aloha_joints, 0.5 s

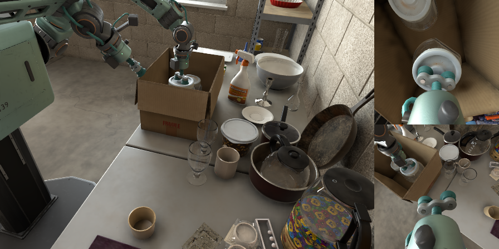R joints 130 5 85 104 59 -4 154, 477 125 1094, 46 42 -78, 70 -72 2, 40. L joints 141 -1 -26 99 -24 -43 -129, 544 373 953, -1 0 -100, 82 -57 0, 0. Torso joints 593. Camera 776 -494 1411, -17 78 -61, 96 26 6
[2.457, -0.018, -0.461, 1.727, -0.410, -0.750, -2.246, 0.00, 2.275, 0.084, 1.492, 1.814, 1.037, -0.074, 2.689, 1.00, 0.593]

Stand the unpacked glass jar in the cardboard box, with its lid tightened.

[2.318, -0.008, -0.444, 1.741, -0.392, -0.598, -2.256, 0.00, 2.288, 0.078, 1.489, 1.784, 1.062, -0.145, 2.665, 1.00, 0.593]
